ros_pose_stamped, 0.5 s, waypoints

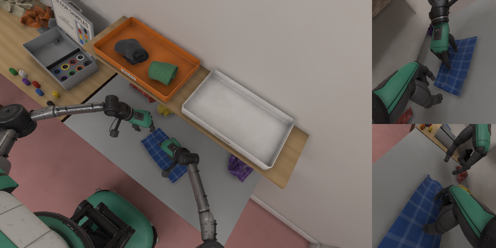R 537 -40 32, 2 3 -100, 22 97 3, 47, tips 15 4 125, 15 89 125, 6 44 75, -10 40 66, -21 39 60. L 545 95 105, 2 -3 -100, -57 82 -3, 25, tips 15 -19 124, 15 -74 125, 7 -44 75, -10 -40 66, -22 -39 59. Base. Camera 322 -179 978, 38 15 -91, 58 -81 11
right_pose: {position: {x: 0.5374, y: -0.0403, z: 0.0321}, orientation: {x: 0.113, y: 0.993, z: 0.016, w: 0.006}}
right_gripper: {position: 0.0474}
right_thumb: {thumb_x: 0.0152, thumb_y: 0.0043, thumb_z: 0.1245}
right_index: {index_x: 0.0152, index_y: 0.0894, index_z: 0.1254}
right_middle: {middle_x: 0.0060, middle_y: 0.0439, middle_z: 0.0746}
right_ring: {ring_x: -0.0099, ring_y: 0.0405, ring_z: 0.0659}
right_little: {little_x: -0.0213, little_y: 0.0391, little_z: 0.0597}
left_pose: {position: {x: 0.5449, y: 0.0951, z: 0.1050}, orientation: {x: -0.300, y: 0.954, z: -0.016, w: 0.003}}
left_gripper: {position: 0.0245}
left_thumb: {thumb_x: 0.0153, thumb_y: -0.0194, thumb_z: 0.1242}
left_index: {index_x: 0.0152, index_y: -0.0741, index_z: 0.1250}
left_middle: {middle_x: 0.0066, middle_y: -0.0438, middle_z: 0.0746}
left_ring: {ring_x: -0.0095, ring_y: -0.0398, ring_z: 0.0658}
left_little: {little_x: -0.0216, little_y: -0.0394, little_z: 0.0595}
base: {forward: 0.0000, left: 0.0000, turn_left: 0.000}

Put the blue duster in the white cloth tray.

right_pose: {position: {x: 0.5401, y: -0.0307, z: 0.0326}, orientation: {x: 0.112, y: 0.994, z: 0.005, w: 0.007}}
right_gripper: {position: 0.0473}
right_thumb: {thumb_x: 0.0149, thumb_y: 0.0041, thumb_z: 0.1248}
right_index: {index_x: 0.0156, index_y: 0.0902, index_z: 0.1258}
right_middle: {middle_x: 0.0058, middle_y: 0.0440, middle_z: 0.0741}
right_ring: {ring_x: -0.0100, ring_y: 0.0407, ring_z: 0.0659}
right_little: {little_x: -0.0210, little_y: 0.0391, little_z: 0.0598}
left_pose: {position: {x: 0.5449, y: 0.0950, z: 0.1051}, orientation: {x: -0.300, y: 0.954, z: -0.016, w: 0.003}}
left_gripper: {position: 0.0248}
left_thumb: {thumb_x: 0.0154, thumb_y: -0.0192, thumb_z: 0.1242}
left_index: {index_x: 0.0152, index_y: -0.0742, index_z: 0.1249}
left_middle: {middle_x: 0.0066, middle_y: -0.0438, middle_z: 0.0747}
left_little: {little_x: -0.0215, little_y: -0.0394, little_z: 0.0596}
base: {forward: 0.0000, left: -0.0001, turn_left: 0.000}
